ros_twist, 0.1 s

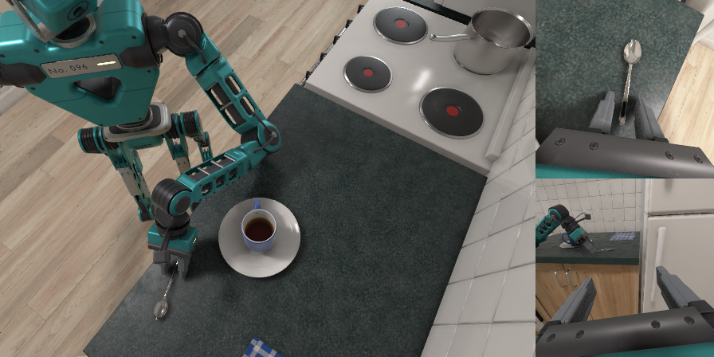R 411 -323 104, 59 80 -12, 81 -58 13, 94. L 519 102 18, 49 -24 -84, -44 -90 0, 33. Camera 691 279 775, -42 10 -90, 21 98 1

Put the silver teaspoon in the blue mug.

right_twist: {linear: {x: 0.000, y: 0.000, z: 0.000}, angular: {x: 0.00, y: 0.00, z: 0.00}}
right_gripper: {position: 0.094}
left_twist: {linear: {x: 0.000, y: 0.000, z: 0.000}, angular: {x: 0.01, y: 0.03, z: 0.00}}
left_gripper: {position: 0.001}
